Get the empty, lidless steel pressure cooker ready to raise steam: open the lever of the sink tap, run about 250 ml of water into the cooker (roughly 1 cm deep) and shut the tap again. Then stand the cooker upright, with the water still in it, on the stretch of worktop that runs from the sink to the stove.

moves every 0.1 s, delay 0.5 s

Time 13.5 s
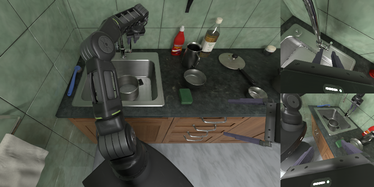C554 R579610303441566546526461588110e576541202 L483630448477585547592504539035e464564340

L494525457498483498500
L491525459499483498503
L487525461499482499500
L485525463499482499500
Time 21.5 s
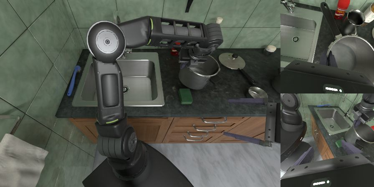C554 R579610302441566547526461588110e575541202 L562621382501589545600503492007e482553330

L554495507500513496500e541521501
L547500507500512496500e538521499
L538506505501509496500e530520499
L526514504500506496500e520517502
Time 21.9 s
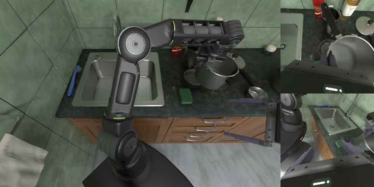C554 R579610302441566547526461588110e575541202 L586621386510590543596503472007e500559334

L516520503499504496500e510513505
L508526502e502509507
L502531500500501497500e498507509
L499532500e496506510
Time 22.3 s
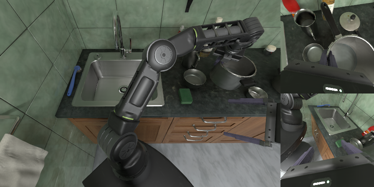C554 R579610302441566547526461588110e575541202 L606622389517590540590503456007e515568333

L498529499e497506509
L499523498e498505507
L499516499e499505506
L499509498e499503504
